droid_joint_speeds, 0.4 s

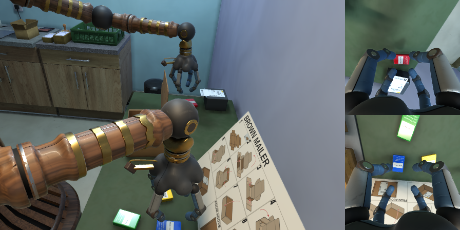R joints 59 72 -92 89 70 -86 -11, 724 -414 903, 3 0 -100, 75 66 2, 82, tips 0 -50 179, 50 0 179, -1 52 179, -51 0 179. L joints 30 69 -76 60 62 -87 -9, 874 267 910, 7 1 -100, -81 58 -5, 58, tips 0 39 179, 38 0 179, 0 -39 179, -39 0 179. Torso joints 383. Base. Camera 631 -798 1453, 15 82 -55, 99 -13 6

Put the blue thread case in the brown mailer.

[0.04, 0.03, 0.00, -0.01, 0.06, -0.04, -0.09, 0.58, 0.000, 0.000, 0.000, 0.000, 0.000, 0.000, 0.000, 0.000, 0.000, 0.000, 0.000, 0.000, 0.00, 0.00, 0.00, -0.01, 0.00, 0.00, 0.00, 0.70, 0.000, 0.000, 0.000, 0.000, 0.000, 0.000, 0.000, 0.000, 0.000, 0.000, 0.000, 0.000, 0.000, 0.000, 0.000, 0.000]
